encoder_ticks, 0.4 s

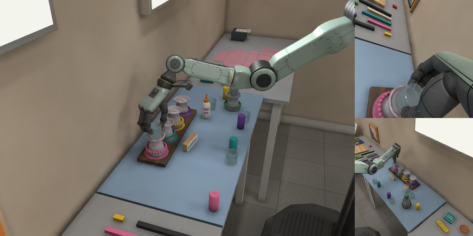R joints -23 48 55 25 -76 -43, 729 379 967, 0 0 -100, 41 91 0, 42, tips 20 24 148, 31 85 150, 8 85 150, -13 51 67. Torso joints 681. Base. Camera 151 1353 1699, 38 -77 -52, -90 -44 -1
1788,2597,2678,2333,1181,1555,42,20,24,148,31,85,150,8,85,150,-13,51,67,681,0,0,2048

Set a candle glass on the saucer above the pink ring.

1788,2594,2672,2334,1191,1551,27,21,34,147,30,81,149,8,80,148,-13,51,68,681,0,0,2048
